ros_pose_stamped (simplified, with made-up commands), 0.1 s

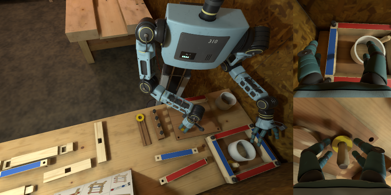R 309 63 43, 1 0 -100, 78 -62 1, 53, tips 19 -35 131, 19 34 131, -19 34 131, -19 -35 131. L 379 481 154, 65 28 -71, 39 -92 0, 112, tips 19 66 131, 19 -66 131, -19 -66 131, -19 66 131. Base. Camera 615 -203 906, -50 -1 -86, -8 100 4
right_pose: {position: {x: 0.3086, y: 0.0630, z: 0.0428}, orientation: {x: 0.901, y: 0.433, z: 0.002, w: 0.003}}
right_gripper: {position: 0.0529}
right_thumb: {thumb_x: 0.0190, thumb_y: -0.0347, thumb_z: 0.1307}
right_index: {index_x: 0.0186, index_y: 0.0344, index_z: 0.1308}
right_middle: {middle_x: -0.0186, middle_y: 0.0345, middle_z: 0.1309}
right_ring: {ring_x: -0.0186, ring_y: -0.0346, ring_z: 0.1308}
left_pose: {position: {x: 0.3788, y: 0.4811, z: 0.1538}, orientation: {x: -0.905, y: -0.184, z: -0.375, w: 0.076}}
left_gripper: {position: 0.1117}
left_thumb: {thumb_x: 0.0186, thumb_y: 0.0660, thumb_z: 0.1311}
left_index: {index_x: 0.0186, index_y: -0.0661, index_z: 0.1310}
left_middle: {middle_x: -0.0186, middle_y: -0.0661, middle_z: 0.1310}
left_ring: {ring_x: -0.0186, ring_y: 0.0660, ring_z: 0.1311}
base: {forward: 0.0000, left: 0.0000, turn_left: 0.000}

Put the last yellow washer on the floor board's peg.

right_pose: {position: {x: 0.3081, y: 0.0611, z: 0.0916}, orientation: {x: 0.902, y: 0.431, z: 0.002, w: 0.003}}
right_gripper: {position: 0.0551}
right_thumb: {thumb_x: 0.0190, thumb_y: -0.0356, thumb_z: 0.1307}
right_index: {index_x: 0.0186, index_y: 0.0358, index_z: 0.1308}
right_middle: {middle_x: -0.0186, middle_y: 0.0359, middle_z: 0.1309}
right_ring: {ring_x: -0.0186, ring_y: -0.0362, ring_z: 0.1308}
left_pose: {position: {x: 0.3788, y: 0.4809, z: 0.1540}, orientation: {x: -0.905, y: -0.184, z: -0.375, w: 0.076}}
left_thumb: {thumb_x: 0.0186, thumb_y: 0.0661, thumb_z: 0.1310}
left_ring: {ring_x: -0.0186, ring_y: 0.0662, ring_z: 0.1310}
base: {forward: -0.0001, left: -0.0002, turn_left: 0.000}
